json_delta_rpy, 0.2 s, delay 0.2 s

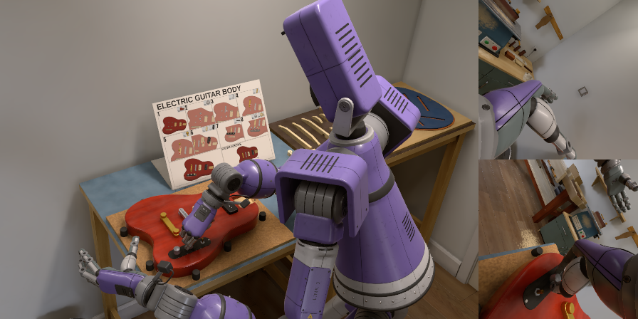R 412 129 77, 36 2 -93, -2 100 1, 7, tips 15 30 124, 16 59 126, 7 45 63, -10 43 56. L 430 432 309, 72 -70 0, -69 -71 12, 96, tips 15 12 123, 21 -106 124, 4 -106 125, -13 -107 122. Base. Camera -190 1085 1181, 35 -73 -58, -88 -47 5

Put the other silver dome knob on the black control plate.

{"right": {"grip": 0.13, "thumb": {"thumb_x": -0.1, "thumb_y": -2.8, "thumb_z": 0.0}, "index": {"index_x": -1.0, "index_y": 4.2, "index_z": 0.0}, "middle": {"middle_x": 0.0, "middle_y": -1.0, "middle_z": 1.5}, "ring": {"ring_x": 0.0, "ring_y": 0.3, "ring_z": 1.5}}}
